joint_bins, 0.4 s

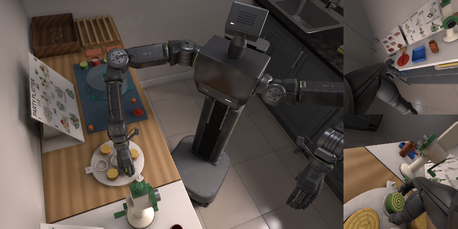R joints 91 49 -119 92 102 -26 -18, 552 -187 41, 0 0 -100, 62 79 0, 52, tips 12 7 105, 20 71 105, 6 71 106, -9 34 50, -18 34 45. L joints 28 116 -19 122 100 -53 26, 418 401 311, 0 0 -100, -100 0 0, 81, tips 13 10 103, 18 -89 104, 3 -90 105, -11 -90 102, -24 -88 86. Torso joints 767. Base. Camera 919 171 1062, -56 -28 -78, -52 85 8

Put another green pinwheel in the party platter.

156 166 111 157 103 124 169 190 129 125 128 128 132 128 128 131 128 128 128 129 129 128 130 128 128 128 128 128 128 128 255 128 128 128 128 128 128 128 128 128 128 128 128 128 128 128 128 128 128 128
